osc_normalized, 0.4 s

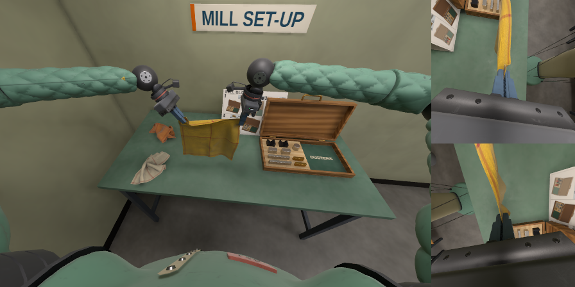R 640 -80 1192, 0 17 -99, 100 0 0, 2. L 643 176 1190, -10 -57 -82, -99 17 0, 2. Base. Head 3 47. Camera 144 6 1589, 67 4 -74, 5 -100 0

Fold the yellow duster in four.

[0.000, 0.000, 0.000, 0.000, 0.000, 0.000, 1.00, 0.000, 0.000, 0.000, 0.000, 0.000, 0.000, 0.99, 0.000, 0.000, 0.000, 0.000, 0.000]
